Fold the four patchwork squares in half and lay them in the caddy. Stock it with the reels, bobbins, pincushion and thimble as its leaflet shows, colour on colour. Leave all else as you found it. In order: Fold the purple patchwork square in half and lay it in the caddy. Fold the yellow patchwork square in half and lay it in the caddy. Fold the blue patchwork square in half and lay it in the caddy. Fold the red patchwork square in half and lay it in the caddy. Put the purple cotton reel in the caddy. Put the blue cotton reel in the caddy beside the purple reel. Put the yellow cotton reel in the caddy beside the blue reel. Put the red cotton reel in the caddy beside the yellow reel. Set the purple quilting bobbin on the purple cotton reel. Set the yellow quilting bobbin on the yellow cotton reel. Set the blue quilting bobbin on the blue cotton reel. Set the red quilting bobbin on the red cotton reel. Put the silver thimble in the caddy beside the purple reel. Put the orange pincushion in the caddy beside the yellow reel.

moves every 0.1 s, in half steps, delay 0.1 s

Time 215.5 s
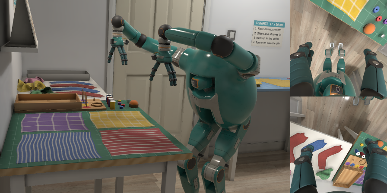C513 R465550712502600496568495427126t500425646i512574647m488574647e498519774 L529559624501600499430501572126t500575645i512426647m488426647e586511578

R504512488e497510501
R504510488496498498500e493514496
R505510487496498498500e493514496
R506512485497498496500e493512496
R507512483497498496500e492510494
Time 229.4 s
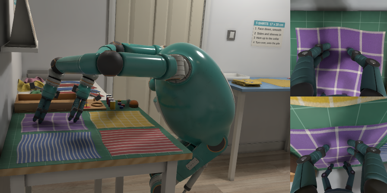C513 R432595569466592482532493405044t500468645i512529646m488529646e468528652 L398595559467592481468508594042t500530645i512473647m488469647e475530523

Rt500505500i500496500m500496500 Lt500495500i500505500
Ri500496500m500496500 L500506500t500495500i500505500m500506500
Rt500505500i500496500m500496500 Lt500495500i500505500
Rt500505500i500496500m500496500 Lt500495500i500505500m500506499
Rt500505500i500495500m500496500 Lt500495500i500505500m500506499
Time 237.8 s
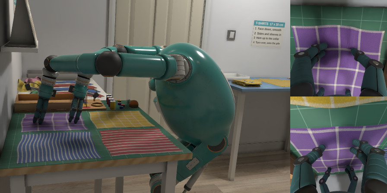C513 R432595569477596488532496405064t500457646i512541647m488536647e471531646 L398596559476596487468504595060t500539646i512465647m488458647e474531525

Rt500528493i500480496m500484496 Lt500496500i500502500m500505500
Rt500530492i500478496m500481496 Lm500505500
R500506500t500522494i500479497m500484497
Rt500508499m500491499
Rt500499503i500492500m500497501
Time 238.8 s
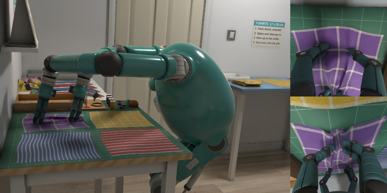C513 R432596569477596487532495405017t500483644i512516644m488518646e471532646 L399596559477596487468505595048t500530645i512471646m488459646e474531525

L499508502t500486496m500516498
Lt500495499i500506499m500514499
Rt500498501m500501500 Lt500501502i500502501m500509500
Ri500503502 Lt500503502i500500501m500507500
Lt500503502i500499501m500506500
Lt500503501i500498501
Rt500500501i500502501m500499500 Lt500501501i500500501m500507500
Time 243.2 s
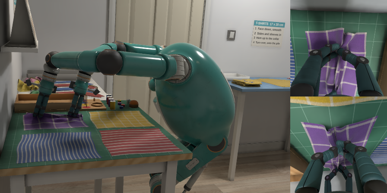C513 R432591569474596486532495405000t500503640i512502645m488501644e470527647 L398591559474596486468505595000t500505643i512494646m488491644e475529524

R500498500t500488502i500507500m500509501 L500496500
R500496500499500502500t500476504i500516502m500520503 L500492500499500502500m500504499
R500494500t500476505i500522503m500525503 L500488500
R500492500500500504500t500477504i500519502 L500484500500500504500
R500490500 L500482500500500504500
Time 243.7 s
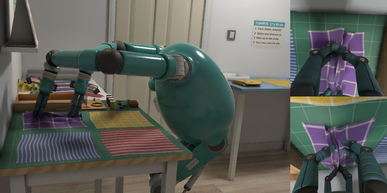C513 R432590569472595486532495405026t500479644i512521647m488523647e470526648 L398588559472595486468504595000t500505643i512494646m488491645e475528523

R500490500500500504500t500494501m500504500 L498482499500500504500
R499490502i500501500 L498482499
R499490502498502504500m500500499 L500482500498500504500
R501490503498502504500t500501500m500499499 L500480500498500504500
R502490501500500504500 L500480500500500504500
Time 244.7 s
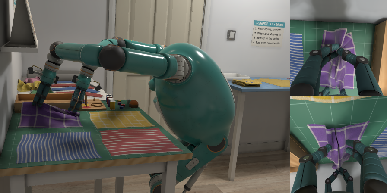C513 R432584569466593485532497405035t500473645i512526647m488525647e470522650 L398579559466593485467504594000t500505643i512494646m488492645e477524522

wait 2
L500500500
hold
R499500502t500492500i500508499m500509500
R501500503501500498500t500483500i500517499m500517500 L502502501
R501500503503500495500t500481500i500519500m500519500 L502504501
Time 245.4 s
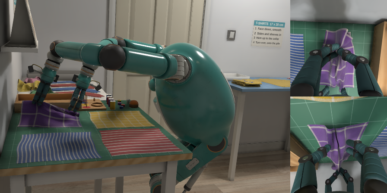C513 R432584569466593485532497405049t500466645i512532647m488533647e469522650 L398578559466593485468504595000t500505643i512494646m488492645e477524522

R502500501502500492500i500514500 L500506500
R502502501502500492500 L500506500
R501504503501500494500 L500506500
R501506503501498494500 L500506500
R499508502504500493500 L500506500501500498500
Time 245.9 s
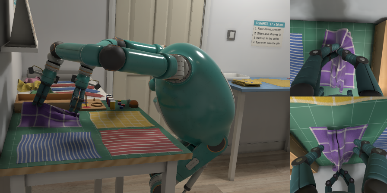C513 R432585570472595487532496405075t500453645i512546647m488546647e470523649 L398580559466593485467504594000t500505643i512494646m488492645e477525522

R500510500504500493500 L500504500
R502512501502500492500 L500504500
R501514503502500492500 L500506500501500498500
R502516501502500492500 L500506500
R500518500503500495500 L498506499
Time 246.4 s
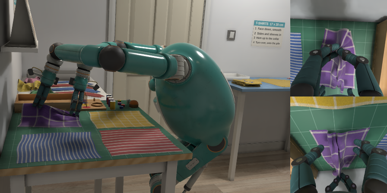C513 R433588570480597489532496405075t500453645i512546647m488546647e471527646 L398581559468593485468504595000t500505643i512494646m488492645e477525522

R500520500503498495500 L500506500
R502520501503500495500 L500506500501500498500
R500518500 L500506500
R500516500 L500504500
R500516500 L500502500
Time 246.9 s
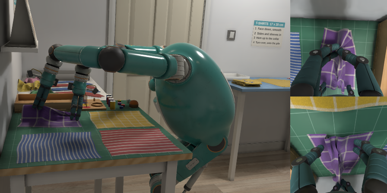C513 R433593570483598491532497405075t500453645i512546647m488546647e473531644 L398583559468594486468504595000t500505643i512494646m488492645e477526522

R500514500
R500510500
R500508500
R500506500
R500506500
hold
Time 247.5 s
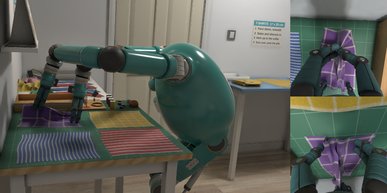C513 R433596570483598491532497405075t500453645i512546646m488546647e472532644 L398583559468594486468504595000t500505643i512494646m488492645e477526522

hold
Rt500491500i500509500m500508500
Rt500480500i500519500m500517500
Rt500467497i500527499m500519500
Rt500467495i500522499m500516500
Rt500480496i500511500m500510501
R496502503498500499500t500494498i500504500m500509499
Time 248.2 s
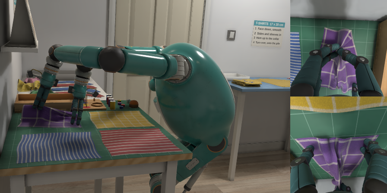C513 R433596570483598491532497405126t500420643i512573646m488569647e473532644 L398583559468594486468504595000t500505643i512494646m488492645e477526522

Rt500502501
Rt500504503m500503499
Rt500505503
Rt500506503
R501502498t500506503
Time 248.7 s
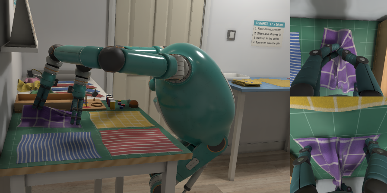C513 R433596570483598491532497405126t500422644i512574646m488574646e472532644 L398583559468594486468504595000t500505643i512494646m488492645e477526522

Rt500506503
Rt500506503
Rt500507502
Rt500507502
Rt500507502
hold
Ri500499500
Rt500505502
R501502498500500500500
hold
Rt500505502
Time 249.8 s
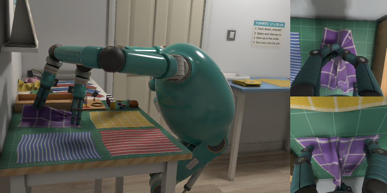C513 R433596571482598492532498405126t500426646i512574646m488574646e473532644 L398583559468594486468504595000t500505643i512494646m488492645e477526522

Rt500504502
hold
hold
R501504498
Rt500503501
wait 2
R501498498t500508500i500491500m500491500 L500502500
R501494498t500511499i500487500m500487500 L500504500
R500490500t500511499i500488500m500488500 L500506500501500498500
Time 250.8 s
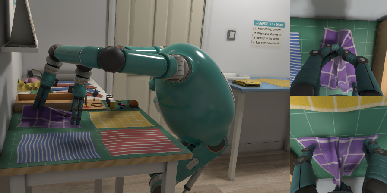C513 R433595570482598492532498405115t500433646i512565647m488566647e473532643 L398583559468594486468504595000t500505643i512494646m488492645e477526522

R497488501t500508499i500489500m500489500 L500506500
R497488501501500498500t500506500i500495500m500495500 L500506500501500498500
R498492499502500496500t500506500i500495500m500495500 L500506500502500496500
R497496501502500496500t500500501i500495500m500496500 L498506499
R497500501502500496500t500511502i500486501m500486501 L498506499501500498500
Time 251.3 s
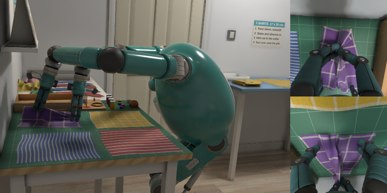C513 R432593570484599493532498405095t500443646i512555647m488555647e474531642 L398585559471595487468503595000t500505643i512494646m488492645e476527523

R497500501502500496500t500502500i500499500m500499500 L500506500499500497500
R497500501502500496500t500507500i500496500m500496500 L500504500499500497500
Rt500497498i500506499m500506499 L499504502501500498500
R497500501502498496500t500497499 L499506502501500498500
L500506500502500496500
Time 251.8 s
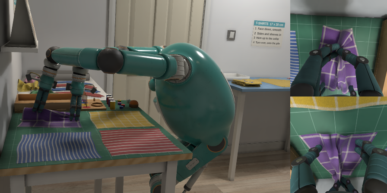C513 R432593571488599494532499405089t500446646i512552647m488552647e478533638 L398586559473595487468504595000t500505643i512494646m488492645e475528523

R499500497502500496500m500502500 L501506498
R498502499 L500506500501500498500
R502506501502500496500e531510471 L500506500
R499506502e527508478 L500504500501500498500
R501506498e514506490
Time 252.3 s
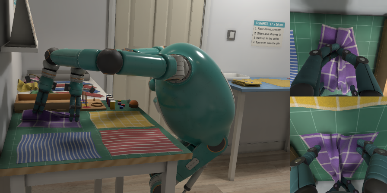C513 R432594571490599495532499405092t500445646i512554646m488554646e485535631 L398588559475596488468503595000t500505643i512494646m488492645e475528524

R500510500
R500510500
R498508499
R498508499
R500506500500500500500e491500509
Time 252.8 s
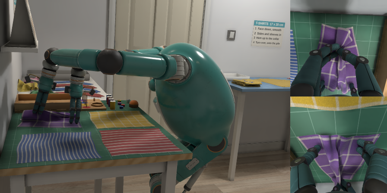C513 R432596571490599495532499405092t500445646i512554646m488554646e485536631 L398588559475596488468503595000t500505643i512494646m488492645e475528524

R500506500e485496515
Ri500501501e490500511
Le500494504
Re502502501
R500506500
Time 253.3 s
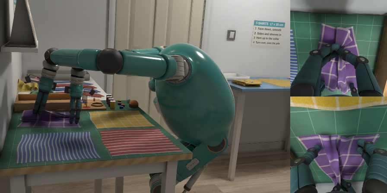C513 R432596571490599495532498405092t500445645i512553647m488554646e483536633 L398587559475596488468503595000t500505643i512494646m488492645e475528524

hold
Rt500497500i500504500m500503500
Rt500487500i500514500m500511500
R502506501t500479499i500521500m500515501
Rt500481499i500523499m500511501
Rt500492500i500523495m500510500
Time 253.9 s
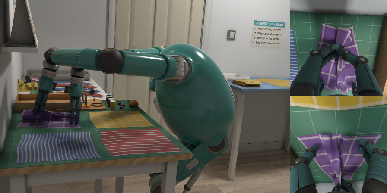C513 R432596571491599495532498405121t500429646i512568648m488567647e482535634 L398588559475596488468503595000t500505643i512494646m488492645e475528524

Rt500496499i500515494
Rt500499499i500507496
Ri500495502
Rt500501500i500491503
Rt500501501i500492503
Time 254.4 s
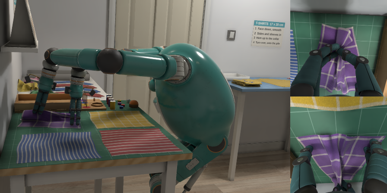C513 R432596571490599496533499405126t500424644i512581644m488575647e482536634 L398588559475596488468503595000t500505643i512494646m488492645e475528524

Rt500502501i500494502
Ri500495502
Rt500503501i500495502
Ri500494503
Rt500503502
Ri500493503
hold
Ri500493502
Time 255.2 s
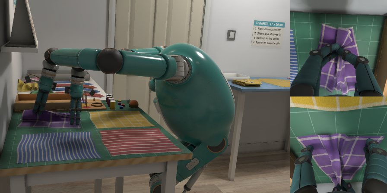C513 R432596571490599496533499405126t500424646i512576646m488575647e482535634 L398588559475596488468503595000t500505643i512494646m488492645e475528524

Ri500493502
Rt500505501i500492501m500496500
R500500500t500512500i500487500m500488499
R501494498499500502500t500512500i500487500m500489499
R501488498t500511500i500488500m500490499
R502484501t500508500i500488500m500489500
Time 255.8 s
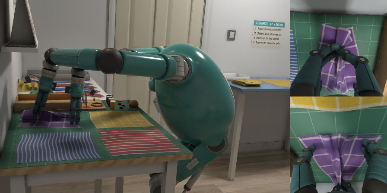C513 R432595571489599495533499405110t500435646i512562647m488563647e480534636 L398588559475596488468503595000t500505643i512494646m488492645e475528524

R502484501499500502500t500506500i500488500m500488500
R503486499t500506499i500488500m500488500
R503486499t500506499i500488500m500488500
R503488499497500501500t500507500i500488500m500488500
R503488499t500508500i500488500m500488500
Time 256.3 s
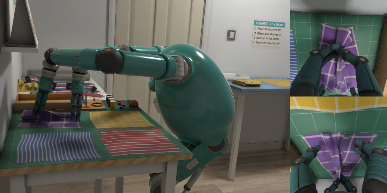C513 R433591571488599495533499405082t500446645i512544647m488546647e477530639 L398588559475596488468503595000t500505643i512494646m488492645e475528524

R502488501t500509500i500488500m500488500
R503488499t500510500i500488500m500488500
R503488499t500510500i500488500m500488500
R503492499t500509500i500490500m500489500
R503498499t500512500i500495500m500495500
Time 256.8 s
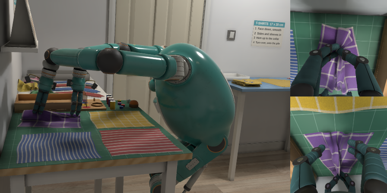C513 R434588571488599494533498405051t500459646i512527647m488528647e476528640 L398588559475596488468503595000t500505643i512494646m488492645e475528524

R503500499498500499500t500512500i500497500m500495500
R503500499t500512500i500498500
R503500499t500503499i500496499m500496499
Rt500512496i500489497m500489497
R501500498t500502500i500499500m500499500
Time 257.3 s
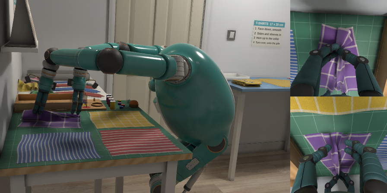C513 R434588570489599493532497405030t500473645i512521646m488521646e476528641 L398588559475596488468503595000t500505643i512494646m488492645e475528524

R501500498t500509498i500496499m500496499
R501500498498500499500t500499502i500505502m500505502
R501500498
hold
Ri500502500m500502500
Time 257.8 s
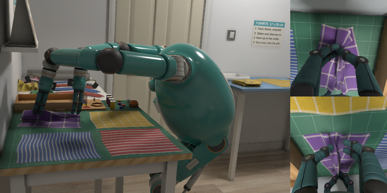C513 R435588570489599492532496406025t500478645i512520647m488520647e476528641 L398588559475596488468503595000t500505643i512494646m488492645e475528524

hold
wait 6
R500500500501500498500
hold
hold
R500504500
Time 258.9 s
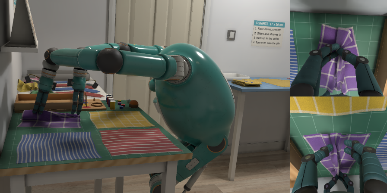C513 R435588570490599493532496406027t500477646i512521647m488522647e476528640 L398588559475596488468503595000t500505643i512494646m488492645e475528524

R500510500
R500512500
R500512500
R500512500501500498500
R500514500
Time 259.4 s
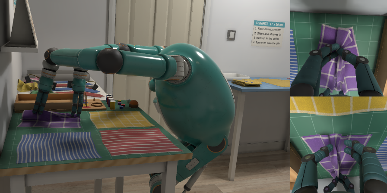C513 R435590570490599492532496405027t500477646i512521647m488522647e476529640 L398588559475596488468503595000t500505643i512494646m488492645e475528524

R500514500
R498512499
R500512500
R500514500501500498500
R500514500
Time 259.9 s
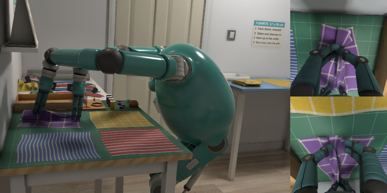C513 R435594570491599493532496405027t500477646i512521647m488522647e477533638 L398588559475596488468503595000t500505643i512494646m488492645e475528524

R500512500
R500508500
R500508500t500499500
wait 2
Rt500502500i500497500m500497500
Rt500504500i500496500m500495500
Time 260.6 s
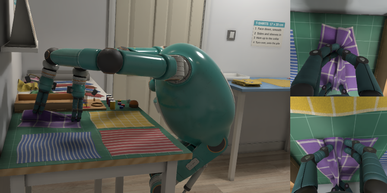C513 R435596570491599493532497405027t500478645i512522646m488522647e478534638 L398588559475596488468503595000t500505643i512494646m488492645e475528524

hold
Ri500495500m500495500
Rt500505500m500495500
Ri500499500m500495500
Rt500505500m500495500
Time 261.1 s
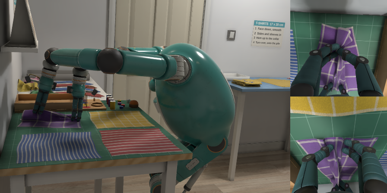C513 R435595570491599493532496405021t500479646i512521647m488514647e478534638 L398588559475596488468503595000t500505643i512494646m488492645e475528524

Rt500506500m500495500
Rm500495500
Rt500501500m500495500
Rm500495500
Rm500494500
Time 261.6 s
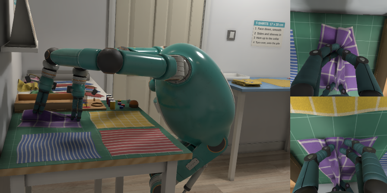C513 R434595570491599494532497405016t500482646i512522647m488508647e478533638 L398588559475596488468503595000t500505643i512494646m488492645e475528524

Rm500494500
Rt500502499m500496499
Rt500511496i500493498m500493496
R500508496498500499500t500521491i500486495m500486492
Rt500527487i500481493m500482490
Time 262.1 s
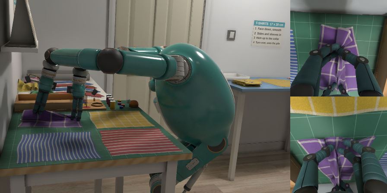C513 R434596570491599494532497405012t500482645i512519646m488503646e478534638 L398588559475596488468503595000t500505643i512494646m488492645e475528524

R500504500t500520490
hold
Rt500517491i500494498m500482491
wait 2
Rt500518490i500494497
R500506500
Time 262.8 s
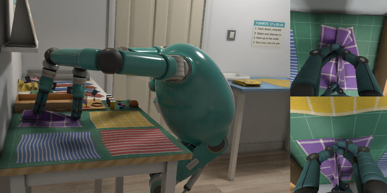C513 R434596570491599493532496405000t500492642i512504642m488501645e477534638 L398588559475596488468503595000t500505643i512494646m488491645e475528524

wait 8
R500504500
R500500500
R502498501500500500500
R502496501499500502500m500481490
R503494499t500515492i500495498m500483491
R500490500499500502500t500509496i500499500m500487494
R502488501498500504500t500505499i500503502m500491496
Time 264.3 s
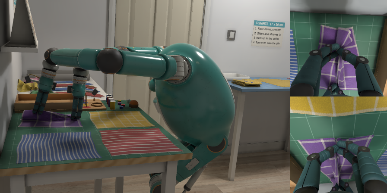C513 R435595570490599493532496405000t500493642i512505642m488501646e476533640 L398588559475596488468503595000t500505643i512494646m488491645e475528524

R502486501498500504500
R502486501500500504500t500506498i500501501m500490496
R502486501500500504500i500499500e496478507
R502484501498502504500t500506497
R502484501498502504500t500507497i500498499m500490495
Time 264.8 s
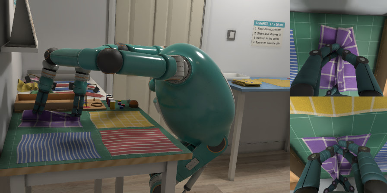C513 R435591570486599492532497405000t500493643i512507644m488501647e473527644 L398588559475596488468503595000t500505643i512494646m488492645e475528524

R502486501498500504500
R500488500498500504500
Ri500499500
hold
hold
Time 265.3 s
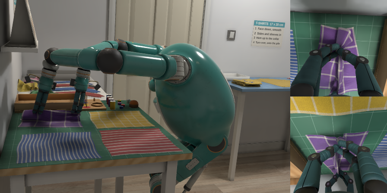C513 R435588570484598490532496405000t500493643i512506644m488501647e472525645 L398588559475596488468503595000t500505643i512494646m488492645e475528524

hold
R502496501499500502500 L500496500
R502490501501500503500 L500492500499500502500
R502484501500500504500 L502484501500500504500
R504480500499500506500 L504480500499500506500
R503474504501500507500 L504476502499500506500
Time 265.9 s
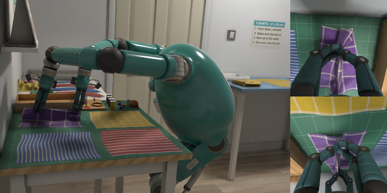C513 R436585570480598490532497405000t500493643i512506644m488501647e472522647 L399585559472595488468503595000t500505643i512494646m488492645e476526523

R503472504501500507500 L504474502501500507500
R503472504501500507500 L502474501501500507500
R504472502502500505500 L504472502502500505500
R505474503502500505500 L503472504502500505500
R504472505502500505500 L503472504502500505500
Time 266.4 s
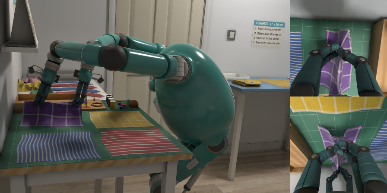C513 R437577571474596491532500405000t500493643i512506644m488501647e472516648 L399577559466593489468500595000t500505643i512494646m488492645e479524521

R502472505502500505500 L503474504502500505500
R502474505502500505500 L504474505502500505500
R504472505503500504500 L503472504502500505500
R503472506503500504500 L503472504503500504500
R502476505503500504500 L503476504503500504500
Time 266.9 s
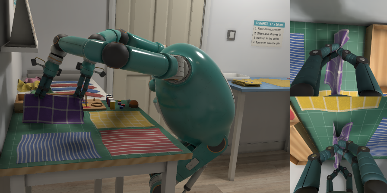C513 R437569573470595493532503405000t500493643i512506644m488501647e473511650 L400569561462592490468496595000t500505643i512494646m488492645e480521519

R502478505503500504500e507480504 L502480505
R503484504e506482501 L502484505501500503500
R501490503501500503500 L500488504
L500494500
R500498500 L500498500
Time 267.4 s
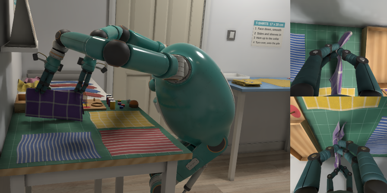C513 R438566574467594494532505405000t500493643i512506644m488501647e474508650 L400566561460591491468495595000t500505643i512494646m488492645e481520519

hold
hold
hold
hold
hold
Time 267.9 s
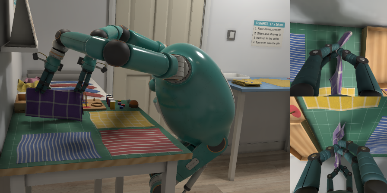C513 R438565574467594494532505405000t500493643i512506644m488501647e474508650 L400565561460591491468495595000t500505643i512494646m488492645e481520519

hold
hold
hold
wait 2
R497500505 L497500505
R494500512 L494500512502500501500
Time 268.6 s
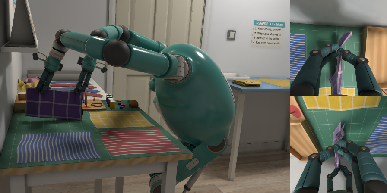C513 R437566574467594494532505405000t500493643i512506644m488501647e474507650 L400566562460591491468495595000t500505643i512494646m488492645e481520520

R489500521501500503500 L490500520501500503500
R488502528 L487500525
R486502531501500503500 L485502533501500503500
R483502536 L483502536500500504500
R483502536499500502500 L481502535
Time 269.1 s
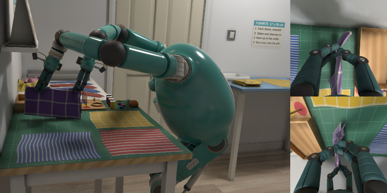C513 R434566580465594494532506405000t500493643i512506644m488501647e471506656 L397566568458590492468494595000t500505643i512494646m488492645e477521523

R483502536501500503500 L483502536501500503500
R485502537 L485504537
R485504537e490492533 L484504535502500501500
R485506537502500501500e492490532 L486506536e482498527
R486506536 L486506536502500501500
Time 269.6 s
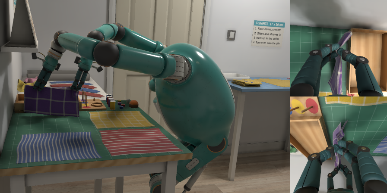C513 R429567591464593495532507405000t500493643i512506644m488501647e467505666 L392567578457590492468493594000t500505643i512494646m488492645e471522530

R486508536502500501500 L485508537
R485512537 L486512536502500501500
R485512537503500499500 L486512536504500502500
R488512536503500499500 L487512534
R488512536504500502500 L489512535502500501500
